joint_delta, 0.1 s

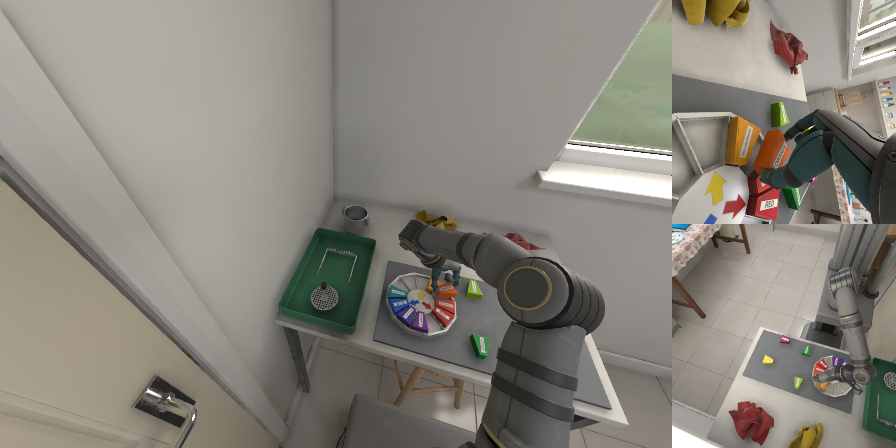R joints 14 48 41 90 109 -84 -76, 499 1 70, -32 -19 -93, 50 -87 1, 30, tips 12 10 104, 12 67 105, 5 37 52. Torso joints 507. Base. Camera 19 183 704, 70 21 -69, 29 -96 0

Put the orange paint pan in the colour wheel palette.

R497507497500497503505485t501516498i501485498m500500500 B500500500
